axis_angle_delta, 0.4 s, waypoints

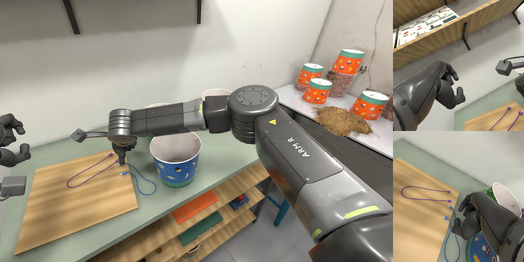R 603 14 102, 0 12 -99, 100 -3 0, 9, tips 17 30 106, 18 64 108, 7 43 74, -10 40 66, -22 39 59. L 551 192 282, 77 -21 -60, -62 0 -79, 9, tips 17 -30 107, 18 -64 108, 6 -43 74, -10 -40 66, -21 -39 60. Base. Camera 90 -33 567, 72 -33 -61, -40 -92 2

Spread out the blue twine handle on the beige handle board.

right position: 0.3 0.0 -7.0; rotation: 0.01 -0.34 0.94 0.7; gripper: 0.9; thumb: 0.0 0.0 0.0; index: 0.0 0.0 0.0; middle: 0.0 0.0 0.0; ring: 0.0 0.0 0.0; little: 0.0 0.0 0.0
left position: 0.0 0.0 0.0; thumb: 0.0 0.0 0.0; index: 0.0 0.0 0.0; middle: 0.0 0.0 0.0; little: 0.0 0.0 0.0
base: 0.0 0.0 0.0
